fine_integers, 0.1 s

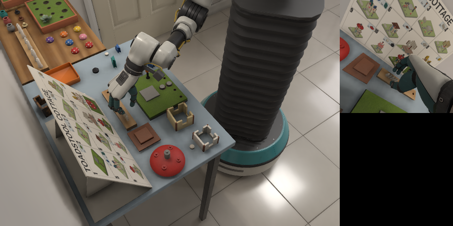R 548 -413 875, -1 1 -100, 80 -60 -1, 27, tips 15 26 125, 24 68 125, 6 67 125, -10 40 66, -22 39 60. Base. Camera 1106 -76 1684, -57 -19 -80, -29 96 -2
54804,-41327,87531,-28063,-13939,31,2703,1520,2559,12492,2353,6793,12508,600,6732,12498,-994,4045,6589,-2160,3870,5973,0,0,0

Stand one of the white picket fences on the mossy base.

55378,-41631,86723,-28517,-13244,50,2704,1523,2561,12495,2351,6798,12507,597,6738,12495,-1008,4000,6572,-2137,3869,5979,-5,0,-1
